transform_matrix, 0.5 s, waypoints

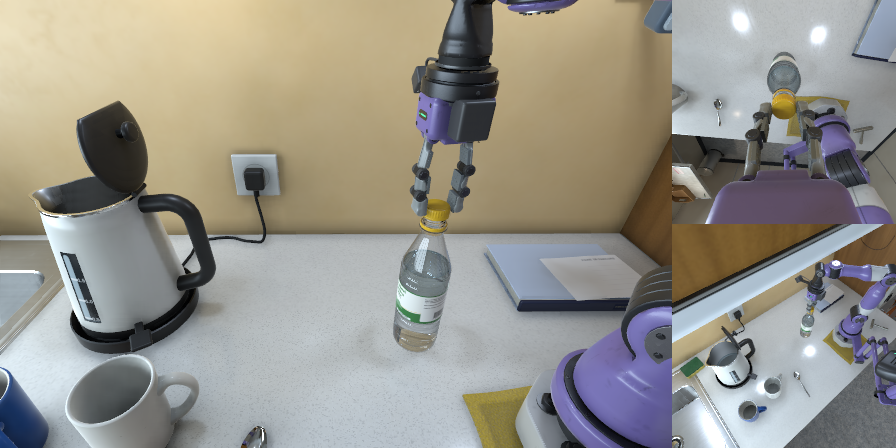R 229 3 232, 0 0 -100, -56 -83 0, 30. Camera 63 337 427, 59 -60 -54, -71 -70 0
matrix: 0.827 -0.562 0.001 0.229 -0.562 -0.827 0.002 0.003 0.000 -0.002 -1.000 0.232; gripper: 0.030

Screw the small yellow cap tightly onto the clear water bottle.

matrix: 0.827 -0.563 0.007 0.229 -0.563 -0.827 0.004 0.003 0.004 -0.008 -1.000 0.222; gripper: 0.021
